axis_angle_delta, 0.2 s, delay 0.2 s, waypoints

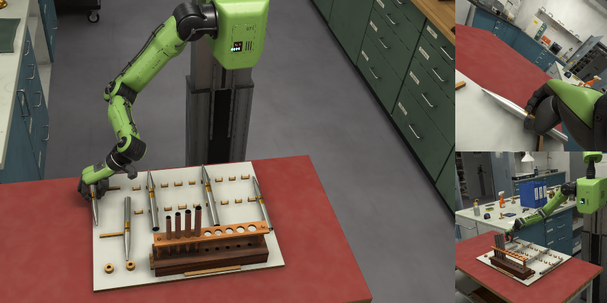R 402 -542 936, 0 -15 -99, -3 -99 15, 13, tips 14 33 124, 24 60 125, 7 61 124, -10 36 63. Base. Camera 1529 -478 2167, -69 23 -68, 25 97 6

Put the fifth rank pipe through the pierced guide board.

position: 0.1 0.0 3.4; rotation: -0.68 0.15 -0.71 2.6; gripper: 0.1; thumb: 0.3 2.5 -1.0; index: -0.2 -1.2 -0.5; middle: -0.1 -0.9 -0.4; ring: 0.0 0.1 -0.1
base: 0.0 0.0 0.0
